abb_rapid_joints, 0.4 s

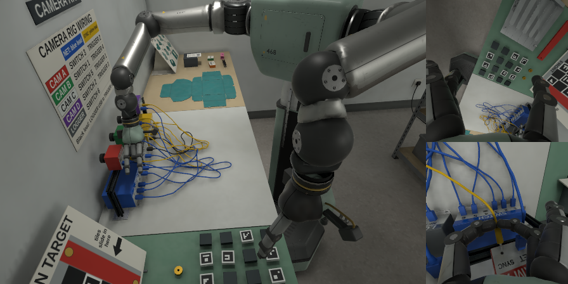R joints 88 62 -111 93 -52 2 78, 560 -359 141, 19 20 -96, 71 65 28, 0, tips 0 -11 129, 23 88 140, 0 7 131, -23 88 140. L joints 120 30 -131 80 -70 29 -69, 622 278 337, 1 0 -100, 90 -43 1, 126, tips 0 76 145, 23 -101 131, 0 -74 146, -23 -103 129. Torso joints 810. Base. Camera 923 345 791, -59 -52 -62, -63 78 -5
T_ROB_R: MoveAbsJ [88.5,62.2,-110.9,93.5,-52.0,2.3,78.3], vmax, fine, tool0;
T_ROB_R: g_MoveTo 0.3;
T_ROB_R: Set_thumb [0.0,-10.9,129.0];
T_ROB_R: Set_index [23.0,87.6,140.1];
T_ROB_R: Set_middle [0.0,7.1,130.9];
T_ROB_R: Set_ring [-23.0,87.6,140.4];
T_ROB_L: MoveAbsJ [120.3,30.2,-130.8,80.0,-69.8,29.2,-69.3], vmax, fine, tool0;
T_ROB_L: g_MoveTo 126.1;
T_ROB_L: Set_thumb [0.0,75.6,144.6];
T_ROB_L: Set_index [23.0,-101.0,130.6];
T_ROB_L: Set_middle [0.0,-74.2,146.4];
T_ROB_L: Set_ring [-23.0,-102.5,129.2];
Set_torso [810.4];
Set_base [0.0,0.0,0.0];

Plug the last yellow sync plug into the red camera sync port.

T_ROB_R: MoveAbsJ [88.4,61.0,-111.0,90.6,-52.6,3.8,76.6], vmax, fine, tool0;
T_ROB_R: g_MoveTo 0.0;
T_ROB_R: Set_thumb [0.0,-5.8,126.0];
T_ROB_R: Set_index [23.0,81.2,143.3];
T_ROB_R: Set_middle [0.0,0.1,126.0];
T_ROB_R: Set_ring [-23.0,83.1,142.6];
T_ROB_L: MoveAbsJ [120.3,30.1,-130.8,79.9,-69.8,29.3,-69.4], vmax, fine, tool0;
T_ROB_L: g_MoveTo 126.0;
T_ROB_L: Set_thumb [0.0,75.9,144.6];
T_ROB_L: Set_index [23.0,-103.3,129.2];
T_ROB_L: Set_middle [0.0,-74.1,146.1];
T_ROB_L: Set_ring [-23.0,-102.9,129.5];
Set_base [0.1,0.1,0.0];
